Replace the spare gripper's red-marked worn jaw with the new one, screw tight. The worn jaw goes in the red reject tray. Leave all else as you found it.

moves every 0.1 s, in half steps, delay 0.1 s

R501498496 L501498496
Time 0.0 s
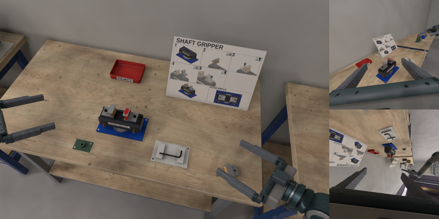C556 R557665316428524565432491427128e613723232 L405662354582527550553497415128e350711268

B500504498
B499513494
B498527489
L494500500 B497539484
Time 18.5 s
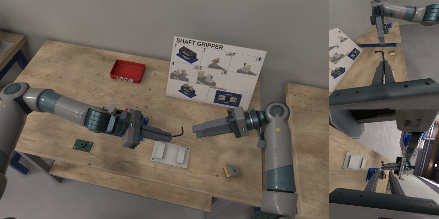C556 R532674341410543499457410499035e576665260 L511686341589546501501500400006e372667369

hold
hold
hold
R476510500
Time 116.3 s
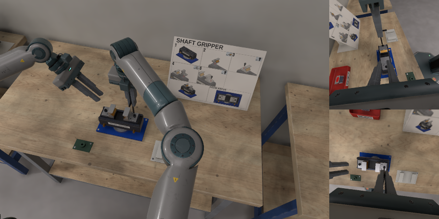C556 R473682377500600500597500475005e514629303 L440684385561578485475500403020e326650354

hold
hold
R500504496
R500512496
R502514495
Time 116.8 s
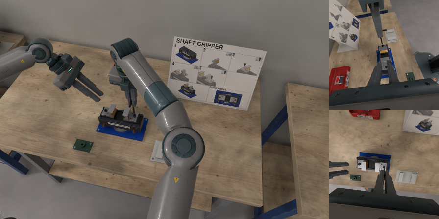C556 R474682376500600500597500475005e515629303 L440684385561578485475500403020e326650354

R502514495
R503510497
R501508497
R501506497
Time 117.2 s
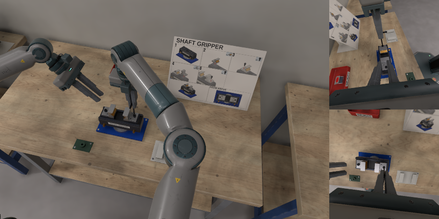C556 R474685376500600500597500475005e516630303 L440684385561578485475500403020e326650354

R500506496
R500504496
hold
hold
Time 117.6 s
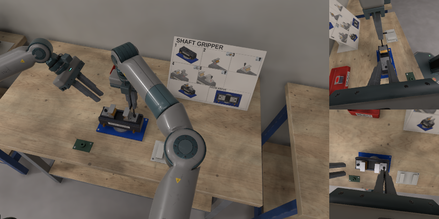C556 R474686376500600500597500475005e516631303 L440684385561578485475500403020e326650354

hold
hold
R501498497500546500500
R503498497500590500500
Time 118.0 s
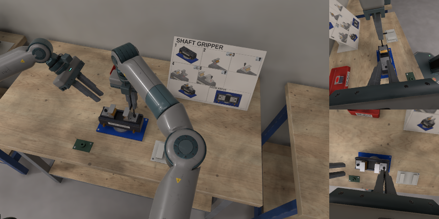C556 R474687376500600500597500474005e517631303 L440684385561578485475500403020e326650354

R503498497500624500500
R502498495500636500500
R502498495500640500500
R502498495500640500500
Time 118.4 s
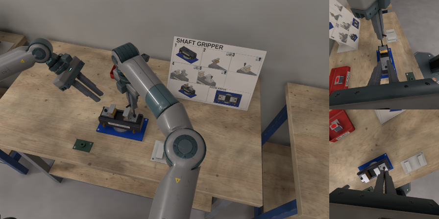C556 R474687376500600500560500420005e516630303 L440684385561578485475500403020e326650354

R502498495500640500500e488488503
R502498495499642498500
R500498496499642498500
R500498496499642498500
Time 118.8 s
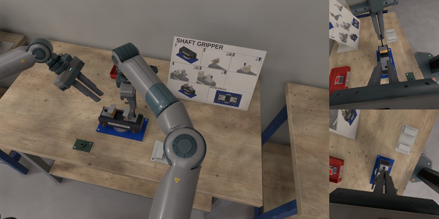C556 R474687376500600500484500401005e516628302 L440684385561578485475500403020e326650354

R502498495500640500500
R502498495500640500500
R502498495500642500500
R500498496500642500500
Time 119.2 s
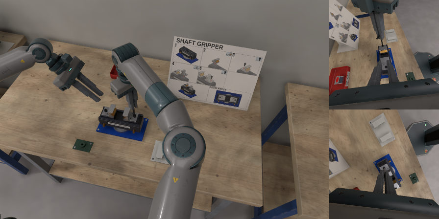C556 R474687376499600500418500443005e516627302 L440684385561578485475500403020e326650354

R500498496499642498500
R500498496499640498500
R500498496499640498500
R500498496500640500500
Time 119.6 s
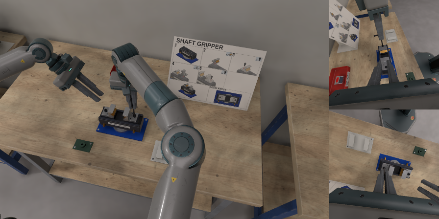C556 R474687376500600500402500520005e516624301 L440684385561578485475500403020e326650354

R500498496500642500500
R500498496500642500500e485484500
R500498496500642500500
R500498496500642500500
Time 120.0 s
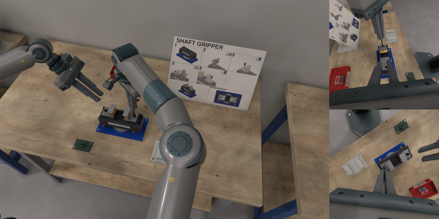C556 R474687376500600500447499585005e515622301 L440684385561578485475500403020e326650354

R500498496500640500500
R501498497498640501500
R501498497498640501500
R501498497498634501500
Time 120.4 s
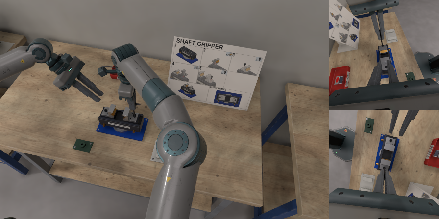C556 R474687376500600500523500597005e514618300 L440684385561578485475500403020e326650354

R500492496499596498500
R500486496499546498500
R500484496500476500500
R502488495500418500500
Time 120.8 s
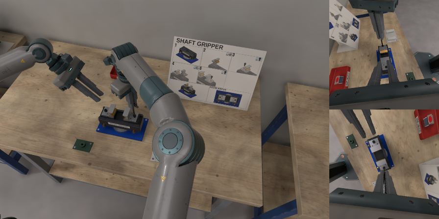C556 R473686376500600500566500575005e512616300 L440684385561578485475500403020e326650354

R503494497500380500500
R503498497500364500500
R501498497500358500500
R500498496500358500500
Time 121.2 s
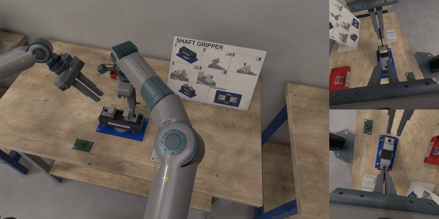C556 R474685376500600500508500600005e513618300 L440684385561578485475500403020e326650354

R499498494501358502500
R502498495501358502500
R502498495501356502500
R501498497500356500500
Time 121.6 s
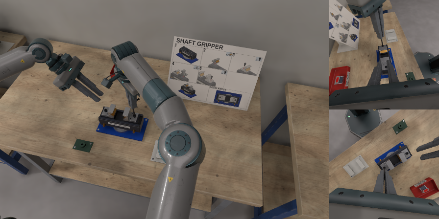C556 R474685376500600500433500574005e514621301 L440684385561578485475500403020e326650354

R501498497500356500500
R500496496500356500500
R500498496500356500500
R502498495501356502500
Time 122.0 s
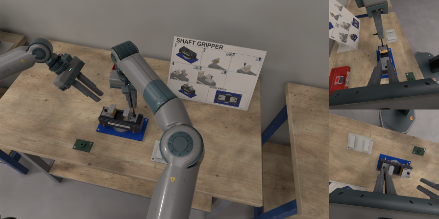C556 R474685376500600500400500502005e515624301 L440684385561578485475500403020e326650354

R503498497500358500500
R503498497501358502500
R501498497500358500500
R501498497500356500500
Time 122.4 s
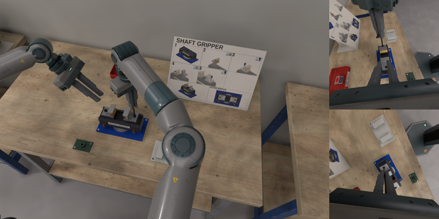C556 R474685376500600500430500429005e516626302 L440684385561578485475500403020e326650354

R501498497500356500500
R501498497500356500500
R501498497500356500500
R501498497500356500500
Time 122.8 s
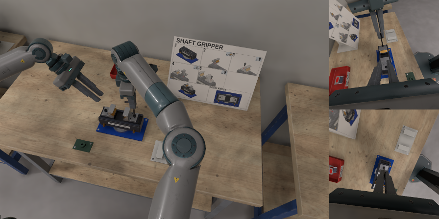C556 R474685376500600500505500400005e516628302 L440684385561578485475500403020e326650354

R500498496500356500500
R500498496500356500500
R501498497500356500500
R501498497500364500500
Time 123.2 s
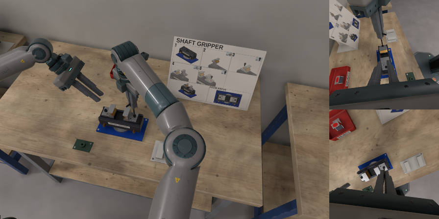C556 R474685376500600500576500435005e516630303 L440684385561578485475500403020e326650354

R499500498500402500500
R498502496
R500506496
R500508496500494500500
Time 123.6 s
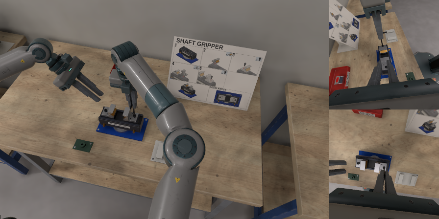C556 R474686376500600500598500482005e516631303 L440684385561578485475500403020e326650354

hold
hold
hold
hold
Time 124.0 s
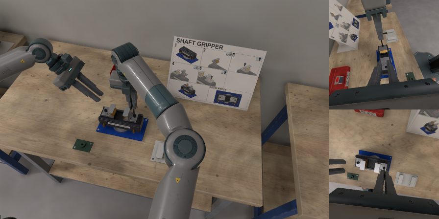C556 R474687376500600500599500483005e516632303 L440684385561578485475500403020e326650354

R502500495500542500500
R502500495500586500500
R502500495500620500500
R502498495500632500500
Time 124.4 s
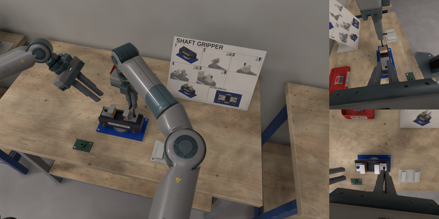C556 R474687376500600500590500457005e516631303 L440684385561578485475500403020e326650354

R502498495500636500500
R502498495500638500500
R502498495500638500500
R502498495500638500500e488490503
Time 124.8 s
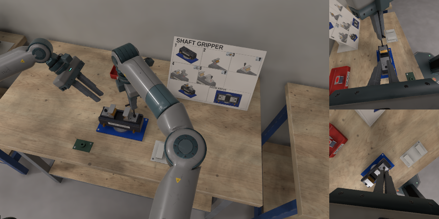C556 R474687376500600500535500406005e517630302 L440684385561578485475500403020e326650354

R500498496500638500500
R500498496499638498500
R500498496499636498500
R500498496500636500500
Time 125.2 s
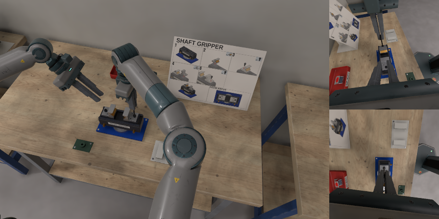C556 R474687376500600500458500409005e516628302 L440684385561578485475500403020e326650354

R502498495500638500500
R502498495500638500500
R502498495500638500500
R500498496500638500500
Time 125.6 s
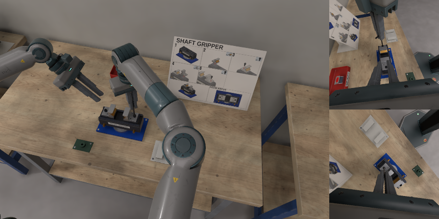C556 R474687376500600500406500465005e516627302 L440684385561578485475500403020e326650354

R500498496499638498500
R500498496499638498500e484486498
R500498496499636498500
R500498496500636500500
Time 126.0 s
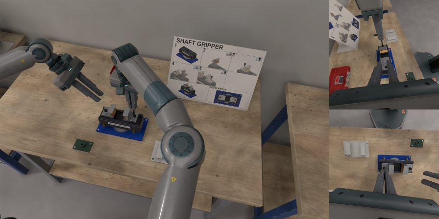C556 R474687376500600500409500542005e516624301 L440684385561578485475500403020e326650354

R500498496500636500500
R500498496500638500500
R500498496500638500500
R500498496500638500500
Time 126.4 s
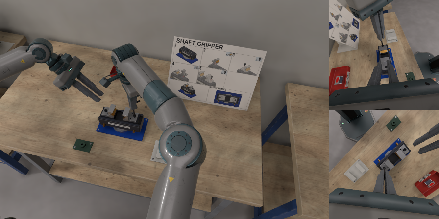C556 R473687376500600500464500593005e515621301 L440684385561578485475500403020e326650354

R501498497500638500500
R501498497498632501500
R501498497498612501500
R500498496499586498500
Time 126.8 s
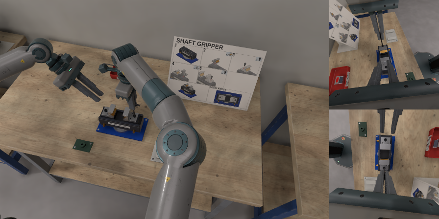C556 R474687376500600500539500592005e514619300 L440684385561578485475500403020e326650354

R500498496499568498500
R500498496500558500500e484488498
R500496496500552500500e471468493
R502490495500536500500
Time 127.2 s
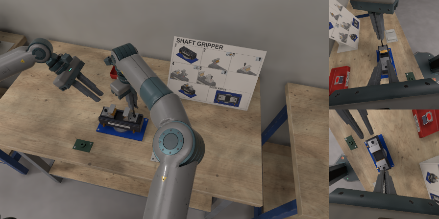C556 R473687376500600500572500569005e512617300 L440684385561578485475500403020e326650354

R500484496500510500500 L501496497
R502484495500458500500
R502490495500410500500
R503496497500376500500
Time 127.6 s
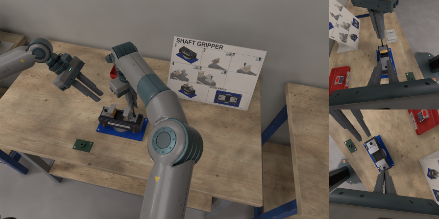C556 R473686376500600500571500570005e510612299 L440684385561577485475500403020e327650354

R501498497500362500500
R501498497500358500500
R500498496500358500500
R502496495500358500500
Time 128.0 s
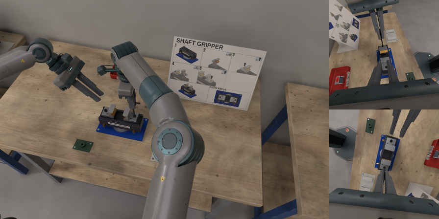C556 R473686376500600499502501600005e511616299 L440684385561578485475500403020e327650354

R502498495501358502500
R503498497501356502500
R501498497501356502500
R500498496500356500500e498518505
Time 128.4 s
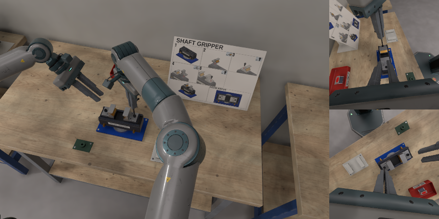C556 R474685376500600500429500570005e514619300 L440684385561578485475500403020e327650354

R500498496502358499500
R500498496502358499500
R501498497500358500500
R501498497500358500500e494516507
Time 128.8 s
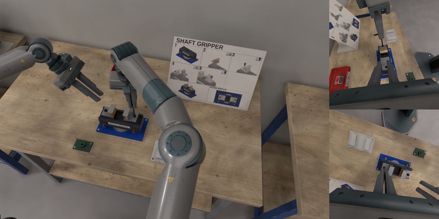C556 R474685376500600500400500496005e515621301 L440684385561578485475500403020e327650354

R503498497498360501500
R501498497500360500500
R503498497500358500500
R501498497500358500500
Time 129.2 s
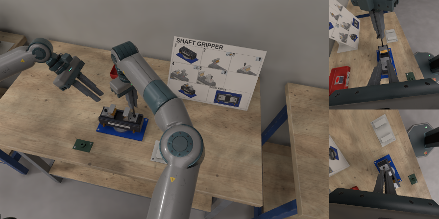C556 R474685376500600500433500426005e515623301 L440684385561578485475500403020e327650354

R501498497500356500500
R501498497500356500500
R501498497500356500500
R500498496500358500500
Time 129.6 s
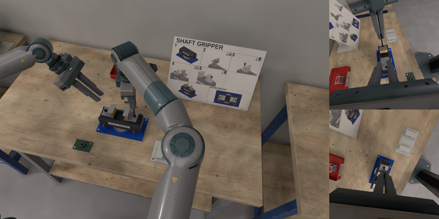C556 R474686376500600500509500400005e515626302 L440684385561578485475500403020e327650354

R500498496500358500500
R500498496500356500500e492510506
R501498497500364500500
R501500497500402500500
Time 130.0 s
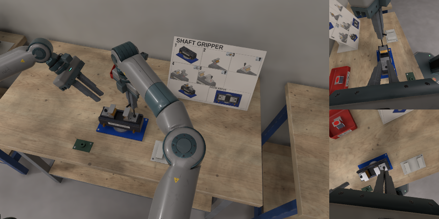C556 R474686376500600500578500438005e516628302 L440684385561578485475500403020e327650354

R500504496500446500500
R500506496
R501508497
R501506497500498500500
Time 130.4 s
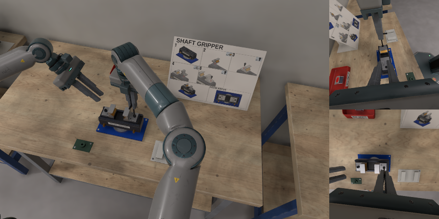C556 R474687376500600500594500467005e516629302 L440684385561578485475500403020e327650354

hold
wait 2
R501498497
R501494497
hold
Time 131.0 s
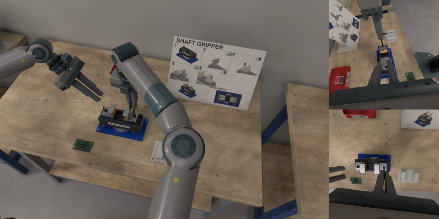C556 R474687376500600500595500467005e516629302 L440684385561578485475500403020e327650354

hold
R500496496
R500500496
R501504497
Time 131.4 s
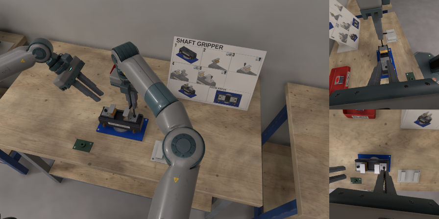C556 R474686376500600500594500467005e516629302 L440684385561578485475500403020e327650354

R501506497
R501504497
hold
R500500496
